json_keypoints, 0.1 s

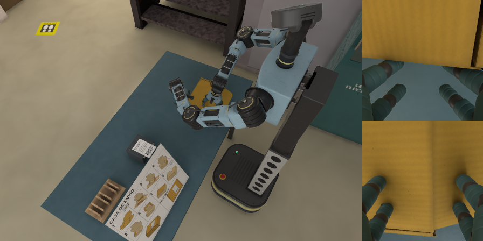R 348 3 876, 14 1 -99, -99 -6 -14, 78, tips 18 -49 135, 19 46 136, -19 45 136, -19 -45 135. L 528 37 849, 2 -31 -95, -6 95 -31, 40, tips 18 28 131, 19 -28 131, -19 -28 131, -19 28 131. Base. Camera -34 831 2121, 32 -43 -84, -83 -55 -4
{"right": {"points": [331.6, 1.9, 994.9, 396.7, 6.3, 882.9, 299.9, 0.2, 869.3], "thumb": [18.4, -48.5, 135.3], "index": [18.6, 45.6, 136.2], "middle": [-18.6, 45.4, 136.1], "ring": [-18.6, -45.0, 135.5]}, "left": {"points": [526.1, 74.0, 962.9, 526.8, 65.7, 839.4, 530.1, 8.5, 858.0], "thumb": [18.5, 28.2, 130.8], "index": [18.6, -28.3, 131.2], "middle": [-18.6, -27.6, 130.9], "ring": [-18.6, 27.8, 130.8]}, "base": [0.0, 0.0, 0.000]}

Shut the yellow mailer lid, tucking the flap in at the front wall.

{"right": {"points": [317.0, 1.1, 983.6, 378.8, 5.1, 876.3, 319.1, 1.3, 859.7], "thumb": [18.4, -34.5, 134.3], "index": [18.6, 20.6, 133.2], "middle": [-18.6, 20.4, 133.1], "ring": [-18.6, -20.0, 132.5]}, "left": {"points": [526.9, 74.1, 962.6, 527.4, 65.7, 839.2, 530.7, 8.5, 857.8], "index": [18.6, -27.9, 130.7], "middle": [-18.6, -27.7, 130.6], "ring": [-18.6, 27.9, 130.8]}, "base": [-0.1, 0.0, 0.000]}
